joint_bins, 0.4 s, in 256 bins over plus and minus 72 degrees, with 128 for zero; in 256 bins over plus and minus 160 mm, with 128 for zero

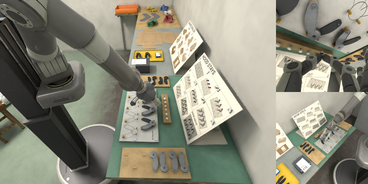R joints 71 41 45 134 -23 -5 -116, 533 -131 876, 53 21 -83, -24 97 9, 0, tips 0 -13 176, 30 110 168, 0 11 178, -30 110 168. Torso joints 771. Base. Camera 307 -674 1485, 16 71 -68, 96 -27 -6

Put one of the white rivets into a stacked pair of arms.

97 107 112 131 149 135 147 0 128 128 128 128 128 128 128 128 128 128 128 128 128 128 128 128
